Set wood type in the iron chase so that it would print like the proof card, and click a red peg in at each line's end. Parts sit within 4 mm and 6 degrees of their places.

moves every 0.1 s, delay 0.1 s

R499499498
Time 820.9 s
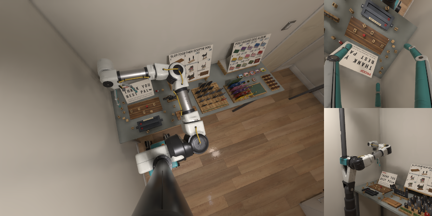C569 R426687349500600500405500469175t500404700i583548700m417548700e518627350

R498495499500502501500t500506500i495497500m505497500
R497489500500506502500t500512500i490494500m510494500
R495483502501510503500t500512500i490494500m510494500
R493480503501513503500t500511500i491495500m509495500
R489481506501515504500t500511500i490495500m510495500
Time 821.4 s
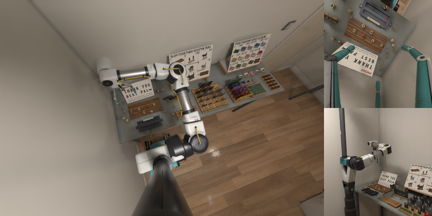C569 R426685350498600500403498474157t500415700i574542700m426542700e518626349

R483482509500517505500t500511500i490495500m510495500
R478485512500519506500t500511500i491495500m509495500
R475487513500520507500t500511500i491494500m509494500
R473490514500520507500t500511500i491494500m509494500
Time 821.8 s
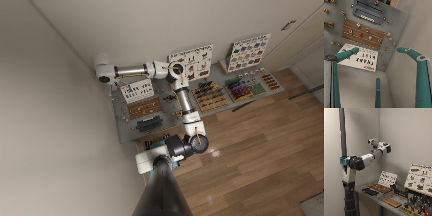C569 R421679353493600501401493492131t500429700i562536700m438536700e516623348

R473492515499520507500t500511500i490494500m510494500
R472494516499519506500t500511500i490495500m510494500e484498493
R471497516498519506500t500511500i490494500m510494500
R471498517499519506500t500511500i490494500m510494500
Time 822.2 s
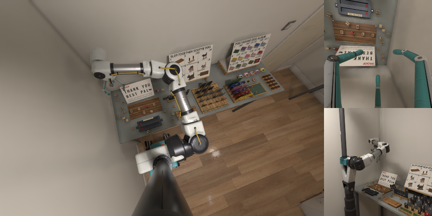C569 R412677358486599502402486514102t500443700i550529700m450529700e511623346

R471499516499519507500t500512500i490494500m510494500
R472502517498518507500t500512500i490494500m510494500
R473505517498517507500t500512500i490494500m511494500
R475509517498517506500t500512500i489494500m511494500
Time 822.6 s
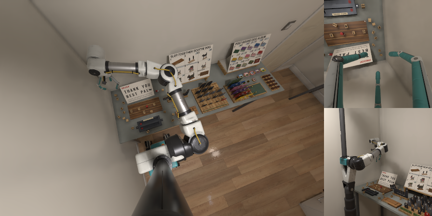C569 R403676364480598504408480535073t500459700i538522700m462521700e505623344

R476512516498516506500t500511500i489494500m511494500
R479516516498515506500t500506500i495497500m505497500
R481520515498514505500t500504500i495497500m505497500
R484524515498512505500t500505499i494497499m506497499
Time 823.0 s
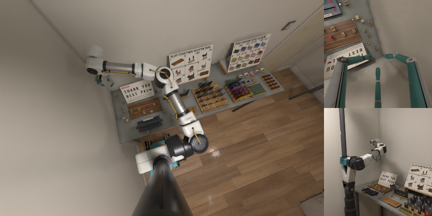C569 R395680370475597505417476551045t500472700i526515700m475515700e500627343

R486526514498511504500t500510497i488493496m512493496e491515499
R488528512498509504500t500499500i499500500m500500499
R490529511498508503500t500496501i503502501m496502501
R491530509499507503500
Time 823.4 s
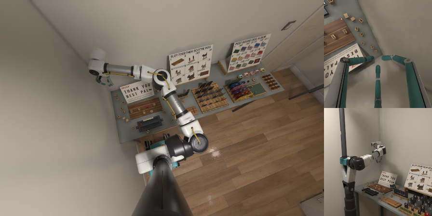C569 R390688375471596505426474562027t500480698i517510697m483510697e498632342

R492531509499506503500m498501501
R493532506499506502500
R494532505499505502500
R494533504499505502500
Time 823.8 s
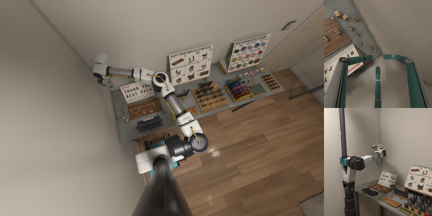C569 R387698378469595506431473568040t500474700i522513699m477513699e497638343

R495533503499504502500e497517501
R495533502499504502500
R496533501
R496534500500503501500
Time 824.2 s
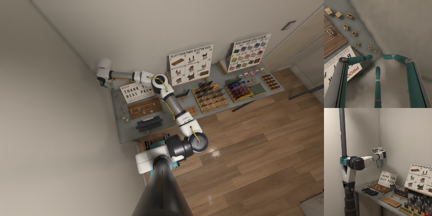C569 R385709380467594506435473571040t500474700i522513699m477513699e496643343

R497533499500503501500
R497534498500503501500
R497533497499503501500
R497534497
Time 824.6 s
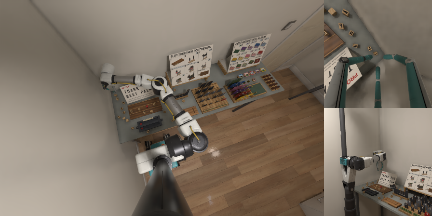C569 R384720380466594507438473574040t500474700i522513699m477513699e496650344

R497534496500502501500
R497534496500502501500e498518497
R498533496e497517497
R498532495e497517496
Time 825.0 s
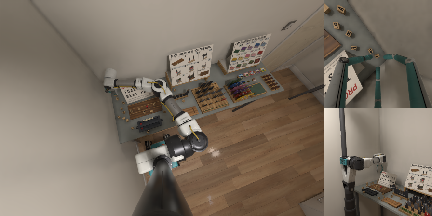C569 R383731380466594507440473575040t500474700i522513699m477513699e495656344

R498531494500501500500e495518496
R498530494500501501500e496518497
R498529495
R499531494500501501500
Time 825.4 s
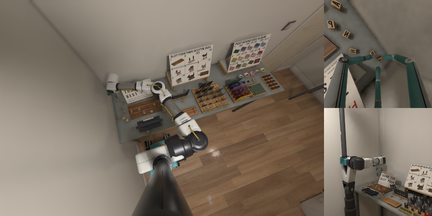C569 R383742379465594507441473576040t500474700i522513699m477513699e494662343

R499534493
R498529493500501500500
R499518495500501500500
R499507497
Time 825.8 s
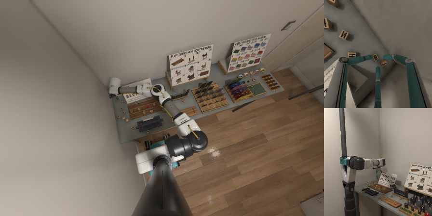C569 R382752377465593507442473577040t500474700i522513699m477513699e494668341

hold
hold
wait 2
R500499498
R500498497
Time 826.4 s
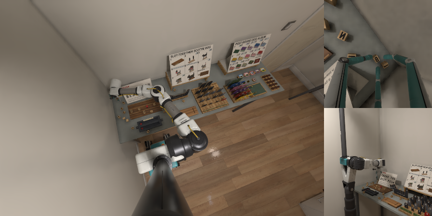C569 R382754377465593507443472577040t500474700i522513699m477513699e493669341

hold
hold
hold
R500497499
R500486501500499499500
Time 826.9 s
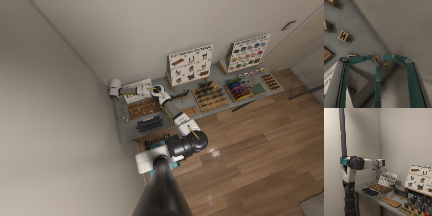C569 R382754376465593507443472577040t500474700i522513699m477513699e494669341

R501473503501498499500
R502459504501496498500e501476502
R505450504502494498500e502471505
R506443503502493497500e501467504
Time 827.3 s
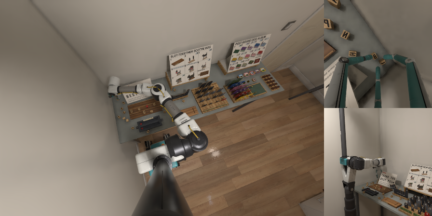C569 R383748377465594507441473576040t500474700i522513699m477513699e494665342

R508440502502492496500e501467503
R511439499502491495500e503465502
R514439495502489495500e507464503
R518441490503487494500
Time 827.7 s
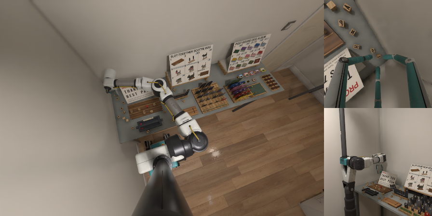C569 R386728379469595506433473569040t500474700i522513699m477513699e496655344

R521443485503486494500
R526447481503484493500
R530451477503482492500
R536458474503481492500
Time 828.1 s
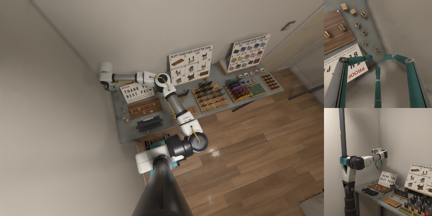C569 R393710374474596505421476556040t500474700i522513699m477513699e500644346

R540464471503480491500e527472506
R545471471503479491500
R548478471502478491500
R551485471501478491500
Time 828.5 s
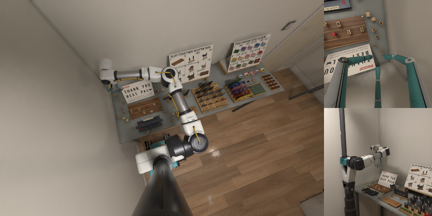C569 R407698366482598504409481536040t500474700i522513699m477513699e510634348

R553490471501479491500
R554494472500481492500
R554497472500482492500
R554499472500484493500e540494506
